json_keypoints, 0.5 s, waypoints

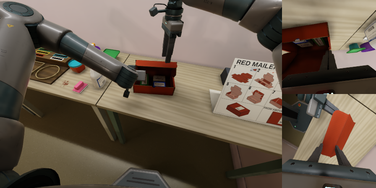R 663 -60 1028, -7 -1 -100, 97 22 -7, 54. L 661 100 913, 81 1 -59, -1 100 0, 2. Base. Camera 134 9 1351, 64 7 -76, 11 -99 0
{"right": {"points": [672.0, -59.3, 1147.9, 627.5, -68.5, 1031.0, 698.9, -52.0, 1025.6]}, "left": {"points": [564.1, 99.4, 982.9, 661.3, 111.2, 912.6, 661.5, 89.7, 912.7]}, "base": [0.0, 0.0, 0.000]}

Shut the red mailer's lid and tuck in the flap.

{"right": {"points": [698.9, -22.9, 1129.4, 628.3, -22.9, 1025.1, 701.7, -22.8, 1003.5]}, "left": {"points": [563.4, 100.0, 982.5, 661.5, 110.7, 913.4, 661.7, 90.7, 913.5]}}
